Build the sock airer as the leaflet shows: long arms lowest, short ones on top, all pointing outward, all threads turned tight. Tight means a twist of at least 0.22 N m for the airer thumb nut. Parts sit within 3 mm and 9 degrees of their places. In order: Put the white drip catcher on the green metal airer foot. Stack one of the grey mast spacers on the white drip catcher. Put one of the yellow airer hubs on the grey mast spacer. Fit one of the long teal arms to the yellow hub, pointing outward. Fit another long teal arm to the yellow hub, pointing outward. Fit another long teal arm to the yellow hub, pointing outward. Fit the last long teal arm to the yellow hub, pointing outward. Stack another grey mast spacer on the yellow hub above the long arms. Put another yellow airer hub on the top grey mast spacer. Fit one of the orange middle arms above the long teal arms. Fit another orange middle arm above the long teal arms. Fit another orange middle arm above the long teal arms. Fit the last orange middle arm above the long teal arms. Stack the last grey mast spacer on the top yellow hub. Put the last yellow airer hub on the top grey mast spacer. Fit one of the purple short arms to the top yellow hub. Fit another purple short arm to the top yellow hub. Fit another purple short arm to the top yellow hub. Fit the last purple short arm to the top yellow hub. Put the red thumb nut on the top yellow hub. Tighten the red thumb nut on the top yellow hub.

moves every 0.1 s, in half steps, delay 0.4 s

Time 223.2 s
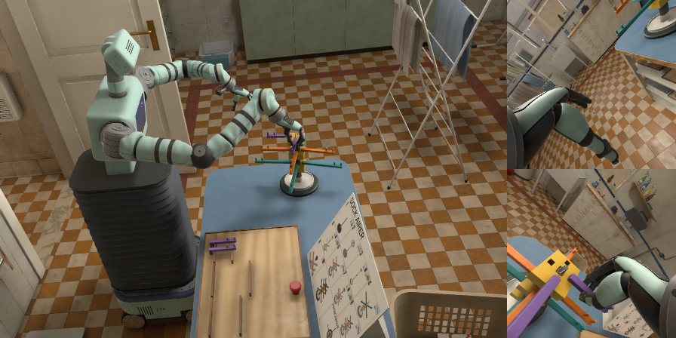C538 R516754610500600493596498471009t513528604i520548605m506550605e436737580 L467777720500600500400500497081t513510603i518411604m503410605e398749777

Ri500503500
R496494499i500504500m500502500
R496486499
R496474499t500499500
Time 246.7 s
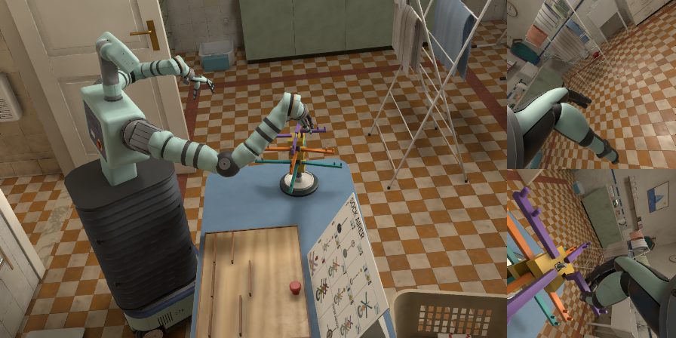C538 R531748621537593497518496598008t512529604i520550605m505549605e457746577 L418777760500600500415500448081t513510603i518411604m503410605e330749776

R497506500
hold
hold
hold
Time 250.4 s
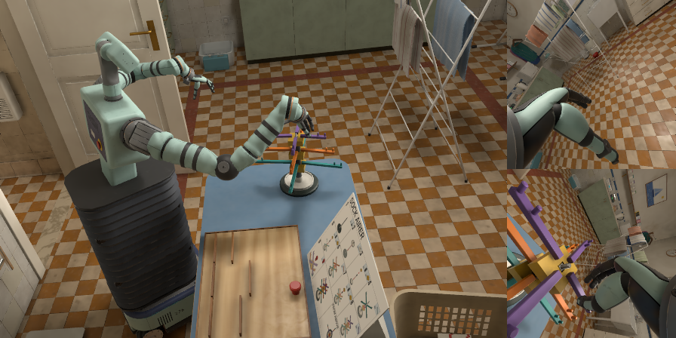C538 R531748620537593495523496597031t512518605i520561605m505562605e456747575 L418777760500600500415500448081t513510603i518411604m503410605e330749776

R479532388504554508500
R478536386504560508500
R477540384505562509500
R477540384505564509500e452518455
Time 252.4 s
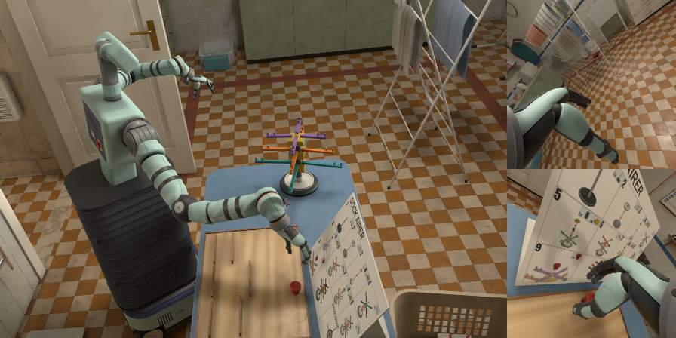C538 R508791502498600499565501424048t512509605i520570605m505570605e423760541 L418777760500600500415500448081t513510603i518411604m503410605e330749776

R495504491
hold
hold
hold
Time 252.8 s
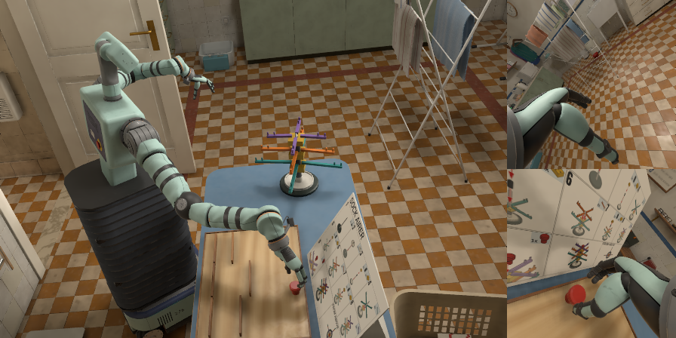C538 R505797491500600500552501415048t512509605i520570605m505570605e425757542 L418777760500600500415500448081t513510603i518411604m503410605e330749776

hold
hold
R499496502
hold
R499494502
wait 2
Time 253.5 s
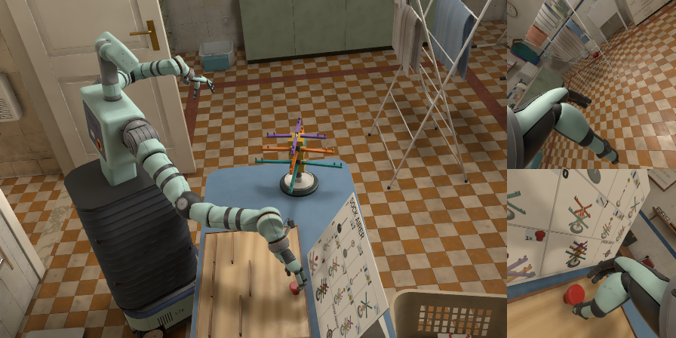C538 R506797491499600500552500415048t512509605i520570605m505570605e426757542 L418777760500600500415500448081t513510603i518411604m503410605e330749776

R497512500
R496526502
R496530502
R497528500t500504500i500497501m500497500
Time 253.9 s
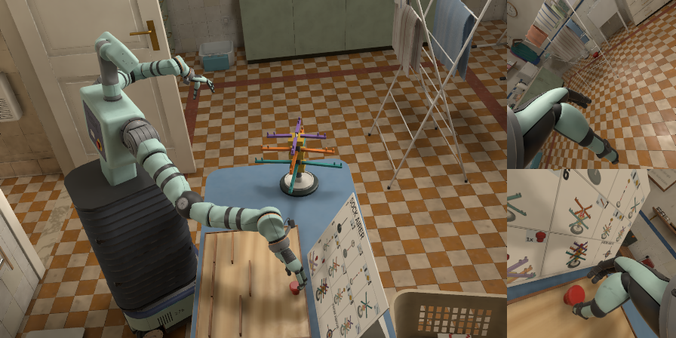C538 R506797491499600500552500415048t512509605i520570605m505570605e426757542 L418777760500600500415500448081t513510603i518411604m503410605e330749776

R499518502t500506500i500491501m500491500
R499508502i500489500m500489500
R497502500t500505500i500495500m500495500
Rt500504500i500496500m500496500
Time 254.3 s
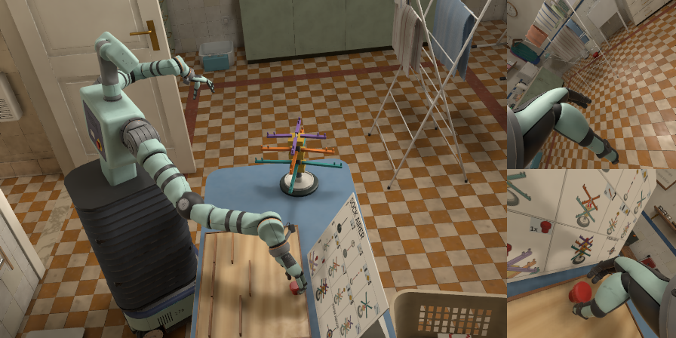C538 R506804491499600500552500415045t513511605i520569605m505568605e426759543 L418777760500600500415500448081t513510603i518411604m503410605e330749776

Rt500499500i500499500m500499500
Rt501511498i499493499m500493498
Rt502523494i498488497m500488496
Rt503530491i498486496m499486495
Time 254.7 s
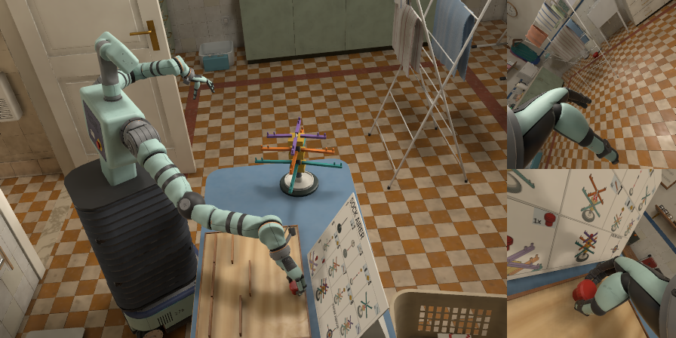C538 R506805491499600500552500415033t513515605i520561606m505561605e427760544 L418777760500600500415500448081t513510603i518411604m503410605e330749776

Rt502526492i499488496m499488495
R496494502t501524493i499487497m500488496
R496486502t501520494i499489497m500489496
R497478500t501517496i498490498m500491497
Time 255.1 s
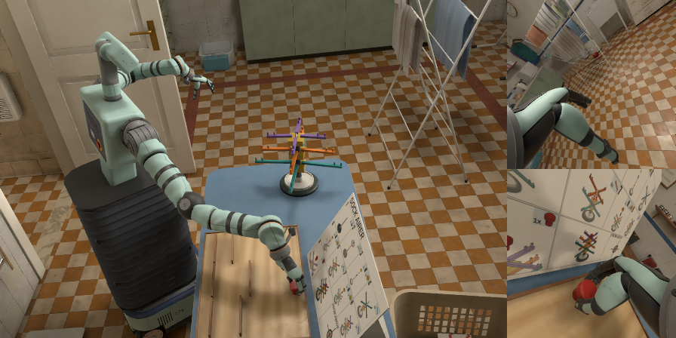C538 R506805491499600500552500415029t513517604i520559605m505559605e427760544 L418777760500600500415500448081t513510603i518411604m503410605e330749776

R497468500t500514497i498492498m500492498
R499464502t500511498i499494499m500494499
R497470500t500509499i499495499m500495499
R497480500t500508499
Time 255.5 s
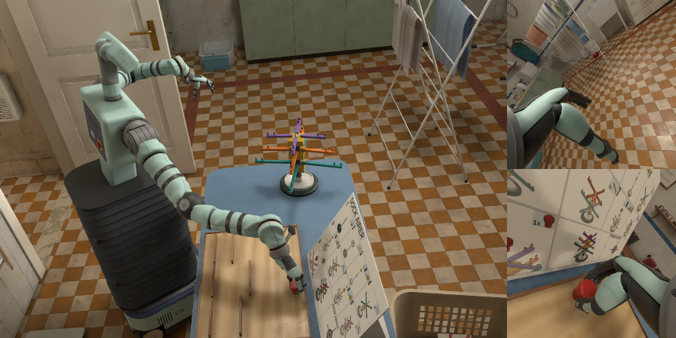C538 R506803491499600500552500415029t513517604i521558605m505559605e426759543 L418777760500600500415500448081t513510603i518411604m503410605e330749776

Rt500508499i499496499m500496499
Rt500508499
hold
Ri500496499
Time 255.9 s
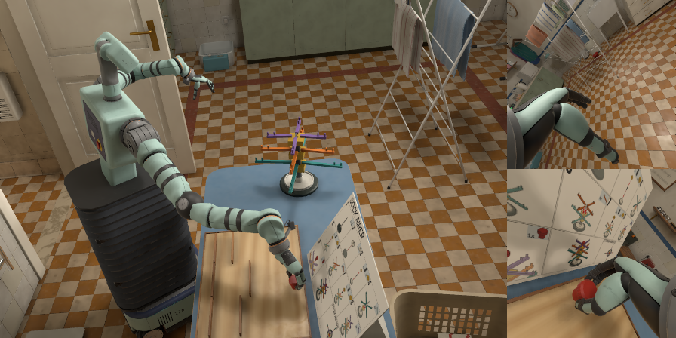C538 R506798491500600500552500415030t513516605i520559605m505559606e426758542 L418777760500600500415500448081t513510603i518411604m503410605e330749776

Rt500510498
R497494500m500495498e495482488
Re488464477
R496496502t500511498i499495499e491456477
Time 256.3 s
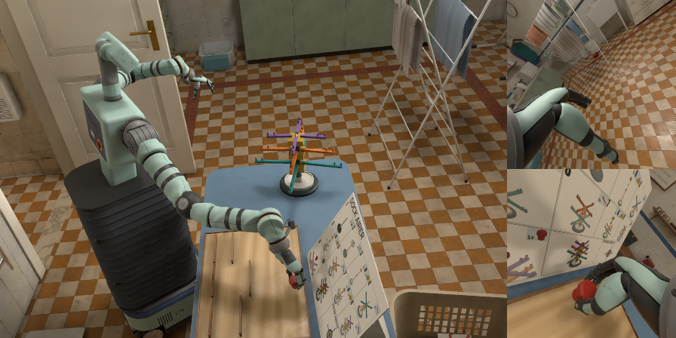C538 R506798491499600500552500415031t512515605i520558605m505559606e426758542 L418777760500600500415500448081t513510603i518411604m503410605e330749776

Rt501513498i499494499m500494498e494454482
Rt501514497i499493499m500493498e499452486
Re503452490
Re505462494
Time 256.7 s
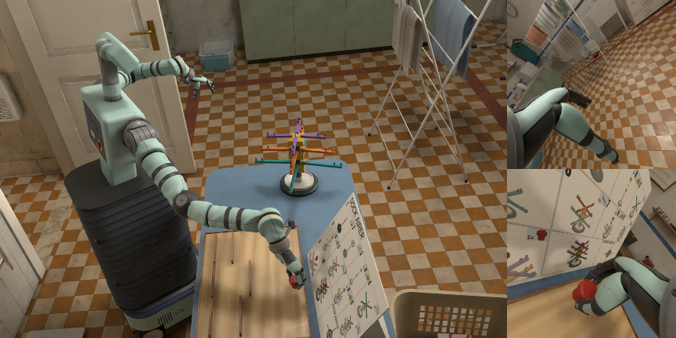C538 R506798491499600499552500415030t512516604i520559605m505559605e424751538 L418777760500600500415500448081t513510603i518411604m503410605e330749776

Rt500512498i499494498
Rt500511498m500494498
Rt500510498
Ri499495499
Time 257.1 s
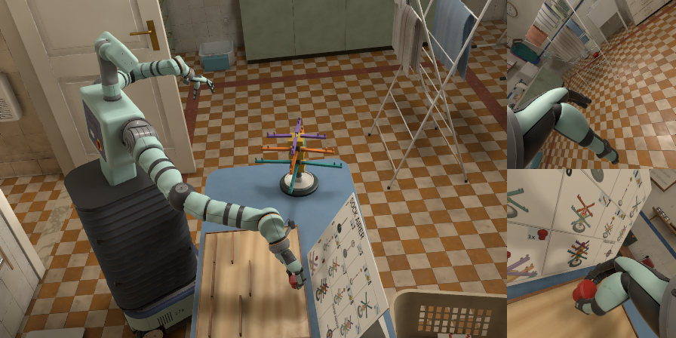C538 R506798491499600499552500415030t512516604i520558606m505559605e424742536 L418777760500600500415500448081t513510603i518411604m503410605e330749776

Rt501513498i499494499
R503480513501492498500t501515497m500493498
R510456532500480500500t501516497i499493499
R518438557500464500500t501514497
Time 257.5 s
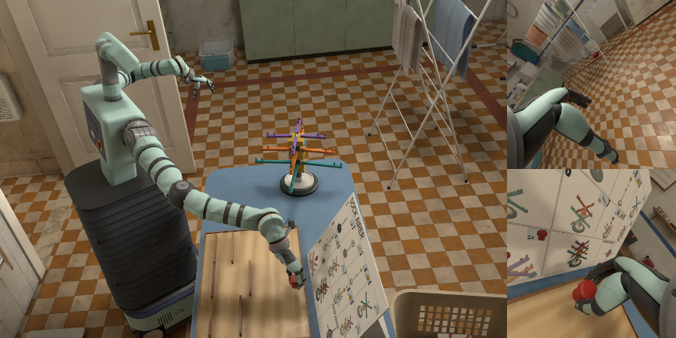C538 R506798491499600500552500415030t512516604i520558605m505558605e424741536 L418777760500600500415500448081t513510603i518411604m503410605e330749776

R526428581500450500500
R530426598500442500500t501512498i499494499m500494498
R532428605502436501500t501511498
R529434605502432501500t500510498i499495498
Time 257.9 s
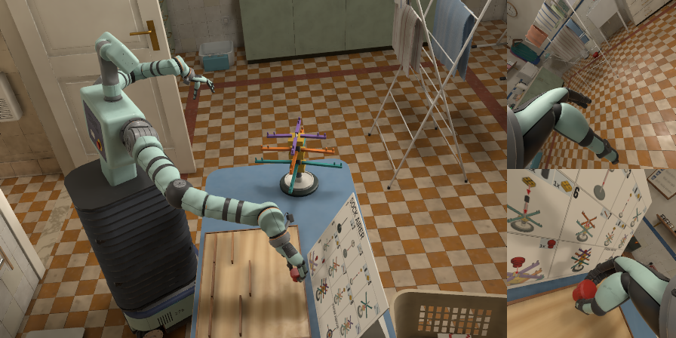C538 R509790498500600500564500423030t512516604i520558606m505559605e421736533 L418777760500600500415500448081t513510603i518411604m503410605e330749776

R525438604501430498500t500509499i499495499m500495499
R521442603501430498500
R519446602500432500500t500511498m500494498
R518448601500432500500
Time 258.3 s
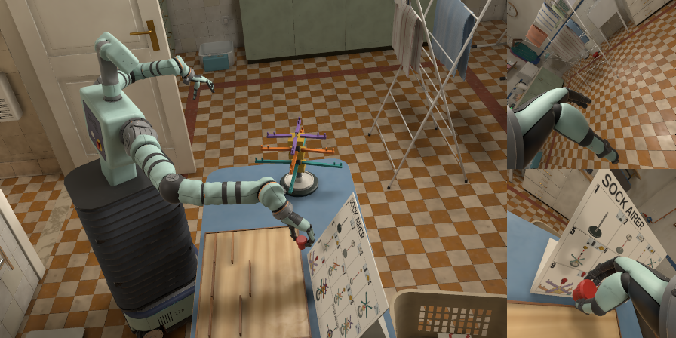C538 R516775522499600499594500467030t512516604i520558605m505558605e420731533 L418777760500600500415500448081t513510603i518411604m503410605e330749776

R515450601502430501500t500510498m500495498
R512452601503430500500t500509499
R512454601503430500500i500496499m500496499
R511456603501430498500
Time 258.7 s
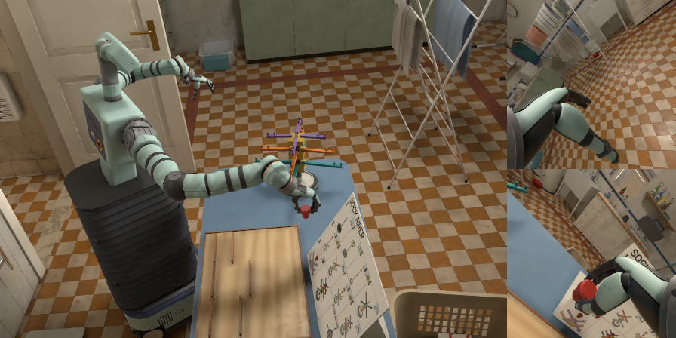C538 R521765542500600498599500511030t512516605i520558606m505558605e425730535 L418777760500600500415500448081t513510603i518411604m503410605e330749776

R509456604501430498500
R506458609501432498500t501508499
R503458612501432498500
R500460615500432500500t501507499i499497499m500496499
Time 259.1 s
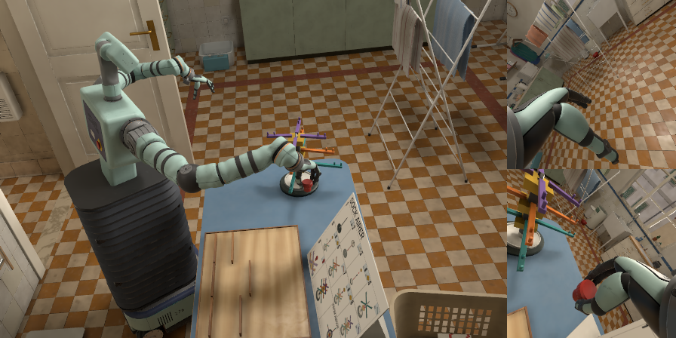C538 R524756564501600498580500560030t512516605i520558606m505559605e436730544 L418777760500600500415500448081t513510603i518411604m503410605e330749776

R498462621500432500500
R493464624501434498500
R488466623501438498500t500508498i499496499
R484474607501450498500t500510498i499495499m500495498
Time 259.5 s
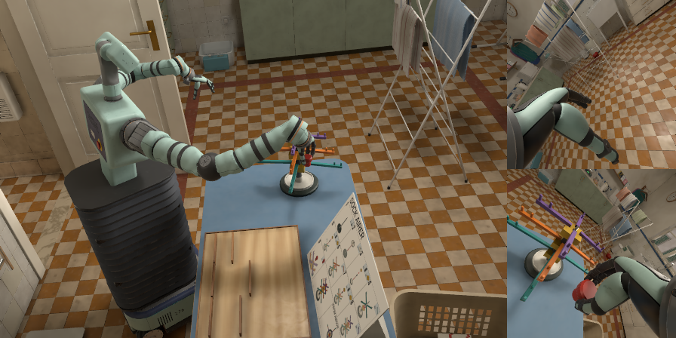C538 R525747591501600499533500594030t513516605i520558605m505559606e450730560 L418777760500600500415500448081t513510603i518411604m503410605e330749776

R481484583500464500500t500511498
R481494554500476500500t500513498i499494499m500494498
R482500531500486500500t501516497i499493499m500493498
R487502515
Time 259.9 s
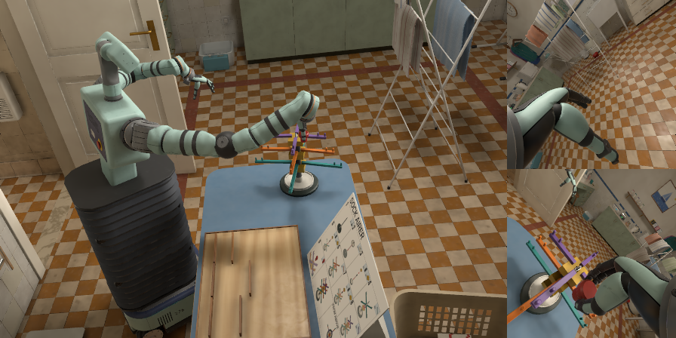C538 R524742614502600500495500600030t513516604i520559605m505559606e460725581 L418777760500600500415500448081t513510603i518411604m503410605e330749776

Rt501514497
Rt500512498m500493498
Rt500511498i499494498m500494498
R496496499t500509498
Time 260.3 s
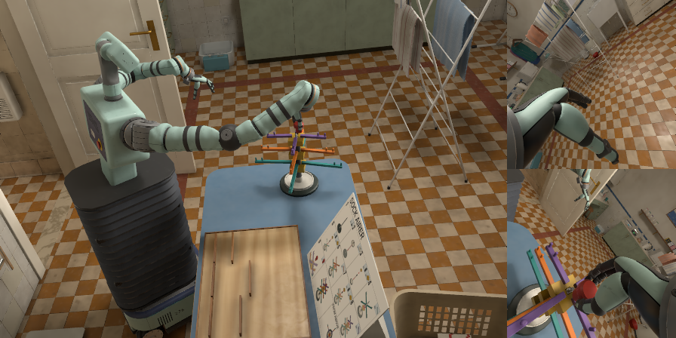C538 R521742622502600500482500598030t513517604i520559606m505559605e461725586 L418777760500600500415500448081t513510603i518411604m503410605e330749776

Ri500495499m500495499
R496496499500498500500
R493500502t501513498i499495499m500494498
R489502504t501514498i499494499
R489502504502500501500t501513498
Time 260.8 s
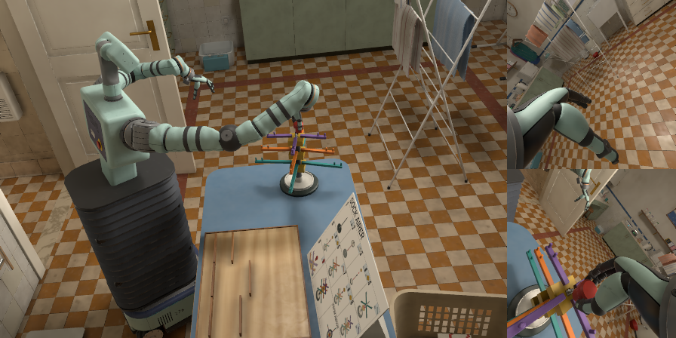C538 R521742622502600500483500598030t512515604i520558605m505558605e461726586 L418777760500600500415500448081t513510603i518411604m503410605e330749776

R489504504500500503500t501512498
R488504505t500510498i499495499m500494498
R492504504t500509499m500495499
R494506501t500508499i499496499
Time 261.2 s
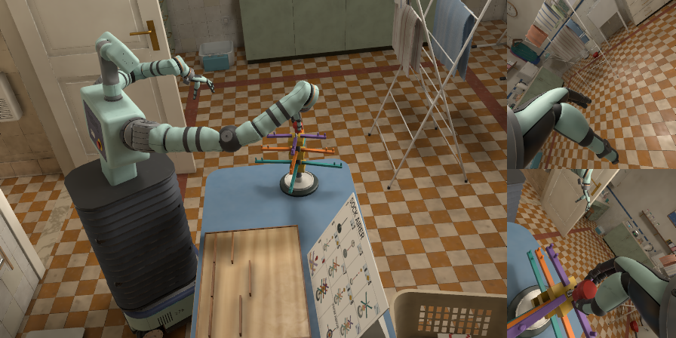C538 R520743623501600501482500598030t512516605i520558606m505558605e461727585 L418777760500600500415500448081t513510603i518411604m503410605e330749776

R497508500m500496499
R497506500
R496506499t500508499
R496506499i500497499
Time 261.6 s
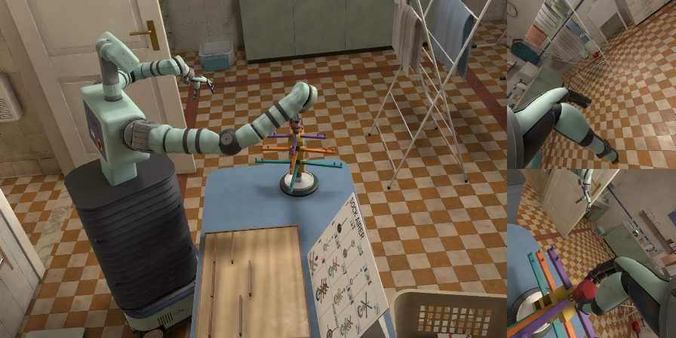C538 R519745624500600500482500598030t512516605i520558606m505558606e461729583 L418777760500600500415500448081t513510603i518411604m503410605e330749776

R497506500t500507499
R497508500
R496506499t500509498i499496499
R497496500t500512498m500495498
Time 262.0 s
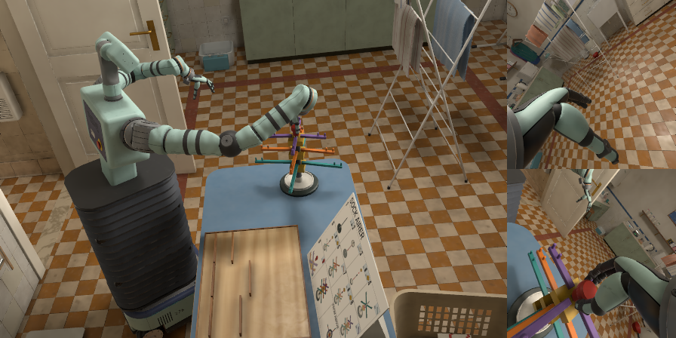C538 R519747624500600500482500598030t512515605i520558606m505558606e461730583 L418777760500600500415500448081t513510603i518411604m503410605e330749776

Rt501514498i499495499
Rt501513498
hold
Rm500494498
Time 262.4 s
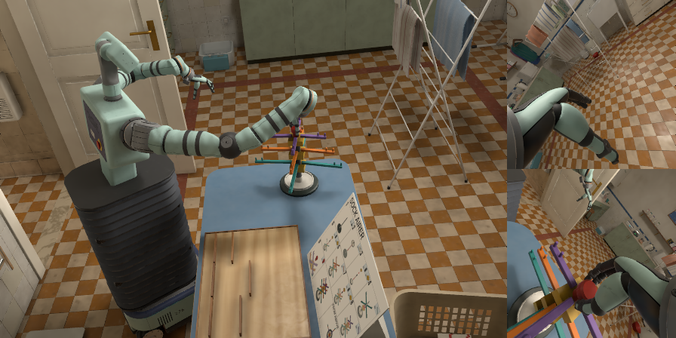C538 R518748624501600500482500598030t512515604i520558605m505558605e461731583 L417777760500600500415500448081t513510603i518411604m503410605e330749776

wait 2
R497496500500516500500
R498494499502538501500
R498494499502564501500
R498494499500588500500
